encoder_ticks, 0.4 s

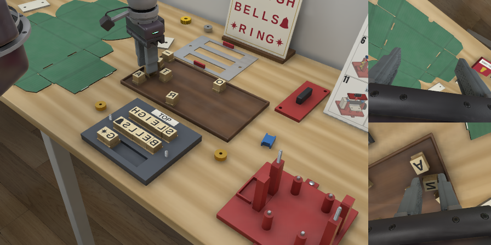R joints 3 66 21 69 0 24 34, 507 -214 840, -1 0 -100, 60 80 -1, 30. L joints 1 21 33 89 0 37 -1, 459 199 1052, 0 0 -100, 0 100 0, 94. Torso joints 838. Base. Camera -277 -563 1396, 71 23 -66, 30 -95 -1
2084,2804,2282,2836,2045,2321,2437,30,2064,2291,2426,3058,2047,2465,2033,94,838,0,0,2048

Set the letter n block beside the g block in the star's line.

2083,2827,2281,2818,2039,2315,2443,30,2064,2291,2426,3059,2047,2464,2032,94,838,0,0,2048
